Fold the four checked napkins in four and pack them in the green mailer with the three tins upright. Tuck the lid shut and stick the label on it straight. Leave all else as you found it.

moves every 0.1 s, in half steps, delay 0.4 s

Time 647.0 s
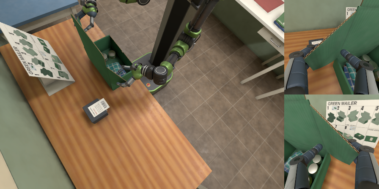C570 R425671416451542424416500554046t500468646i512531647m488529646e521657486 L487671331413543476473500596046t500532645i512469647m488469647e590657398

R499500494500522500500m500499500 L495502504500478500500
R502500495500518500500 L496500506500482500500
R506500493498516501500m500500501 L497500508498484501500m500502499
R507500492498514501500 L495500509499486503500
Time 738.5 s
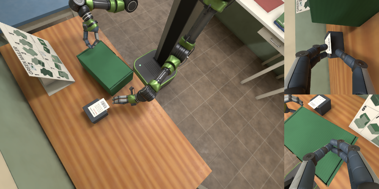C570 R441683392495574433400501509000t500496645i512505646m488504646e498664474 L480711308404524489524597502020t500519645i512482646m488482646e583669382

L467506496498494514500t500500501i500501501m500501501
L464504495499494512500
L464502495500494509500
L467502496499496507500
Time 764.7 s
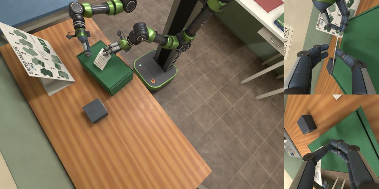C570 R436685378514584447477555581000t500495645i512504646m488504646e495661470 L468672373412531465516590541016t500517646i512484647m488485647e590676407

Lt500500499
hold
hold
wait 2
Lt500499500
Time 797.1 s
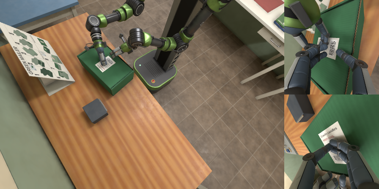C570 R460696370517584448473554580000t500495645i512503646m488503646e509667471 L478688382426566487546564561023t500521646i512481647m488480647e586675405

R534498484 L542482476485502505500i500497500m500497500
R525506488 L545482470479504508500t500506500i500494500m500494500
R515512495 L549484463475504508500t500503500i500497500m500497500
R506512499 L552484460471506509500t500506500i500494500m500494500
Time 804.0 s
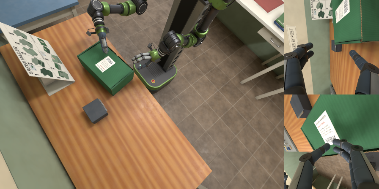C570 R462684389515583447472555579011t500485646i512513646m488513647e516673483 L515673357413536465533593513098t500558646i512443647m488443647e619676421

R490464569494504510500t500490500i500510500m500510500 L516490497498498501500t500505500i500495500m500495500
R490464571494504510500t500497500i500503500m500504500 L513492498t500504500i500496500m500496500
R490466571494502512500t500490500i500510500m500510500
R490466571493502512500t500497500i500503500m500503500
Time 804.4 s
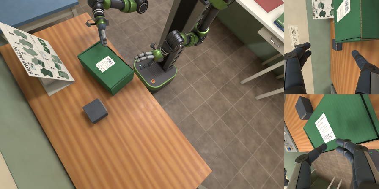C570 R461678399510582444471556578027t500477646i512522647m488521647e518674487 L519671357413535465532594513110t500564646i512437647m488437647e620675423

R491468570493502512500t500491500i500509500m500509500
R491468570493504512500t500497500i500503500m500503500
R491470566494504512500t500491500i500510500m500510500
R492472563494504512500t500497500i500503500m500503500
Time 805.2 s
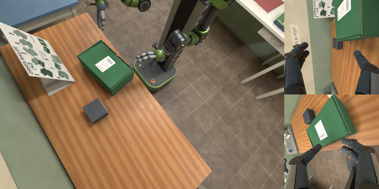C570 R457667422497578437466558574056t500463646i512536647m488536647e524676495 L520670356413534464532594512119t500569646i512433647m488433647e620675424

R501482539495502509500t500490500i500510500m500510500
R503482534497502508500t500496500i500504500m500504500
R504484531498500510500t500490500i500511500m500511500
R503486530498500510500t500496500i500505500m500505500
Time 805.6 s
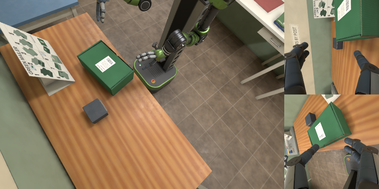C570 R455663431491575435464559572071t500455646i512543647m488543647e526676497 L520670356413534464532594512119t500569646i512433647m488433647e620675424

R504488527500500509500t500490500i500510500m500510500
R503488525499500507500t500495499i500505499m500505499
R503490521499500507500t500490499i500510499m500510499
R503492516
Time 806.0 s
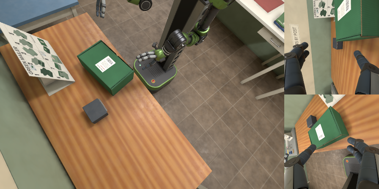C570 R455660436487573433462558572087t500447646i512552647m488552647e528676498 L520670356413534464532594512119t500569646i512433647m488433647e620675424

R503494512
Ri500502500m500502500
hold
hold
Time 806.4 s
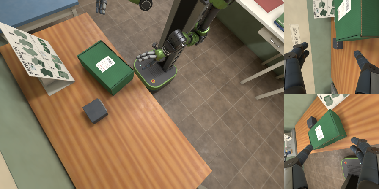C570 R455659440484572433459557571105t500439645i512560647m488560647e529677499 L520670356413534464532594512119t500569646i512433647m488433647e620675424

hold
hold
hold
hold
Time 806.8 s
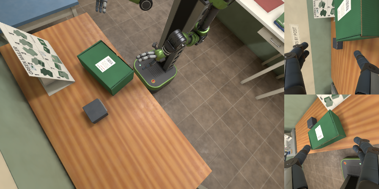C570 R456658441483572433459557571112t500435645i512564646m488564646e529677499 L520670356413534464532594512119t500569646i512433647m488433647e620675424

hold
hold
hold
hold
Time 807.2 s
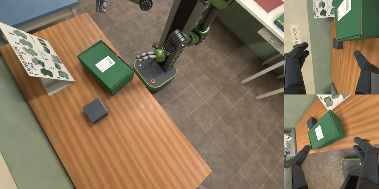C570 R456658441483572433459557571112t500435645i512564646m488564646e529677499 L520670356413534464532594512119t500569646i512433647m488433647e620675424

hold
hold
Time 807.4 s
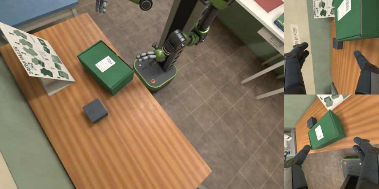C570 R456658441483572433459557571112t500435645i512564646m488564646e529677499 L520670356413534464532594512119t500569646i512433647m488433647e620675424

hold
hold
hold
hold
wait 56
done
